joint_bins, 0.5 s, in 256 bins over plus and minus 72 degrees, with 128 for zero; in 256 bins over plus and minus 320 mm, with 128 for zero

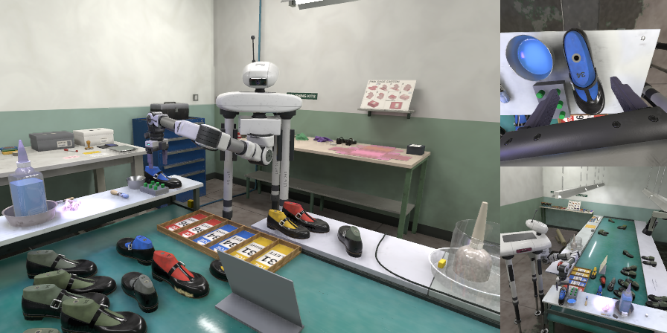R joints 40 109 82 97 70 96 -17, 228 -503 954, 0 0 -100, -85 53 0, 86. Torso joints 527. Base. Camera 1774 -180 1326, -97 8 -24, 8 100 2

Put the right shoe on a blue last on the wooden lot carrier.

127 121 136 134 136 120 126 107 128 128 128 128
